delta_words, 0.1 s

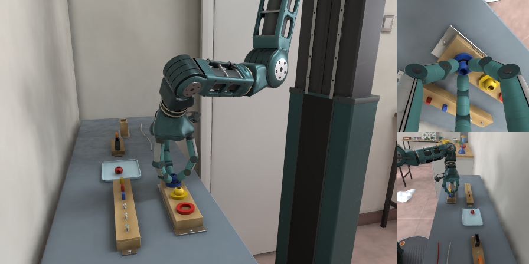R -57 298 675, 0 100 0, 43 0 -90, 16, tips 0 -16 152, 15 9 152, -14 8 152. Camera 347, 0 28 96, 100 -1 0

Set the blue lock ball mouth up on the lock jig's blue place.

R down 3 tipaway 0 close 15t500508496i490494495m510494494
